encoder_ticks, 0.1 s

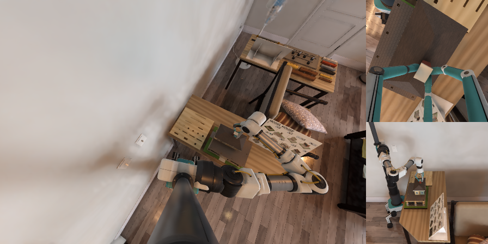R joints 53 83 -63 136 81 -86 71, 384 -364 248, 0 2 -100, 94 -33 -1, 13, tips 0 -23 198, 7 6 196, -5 6 196. Torso joints 509. Base. Camera 29 -1 1212, 35 8 -93, 20 -98 -1
2652,2998,1334,3595,2971,1074,2855,13,0,-23,198,7,6,196,-5,6,196,509,0,0,2048

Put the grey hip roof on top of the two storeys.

2651,3000,1334,3596,2968,1081,2854,14,0,9,186,4,-14,191,-4,-16,191,509,0,0,2048
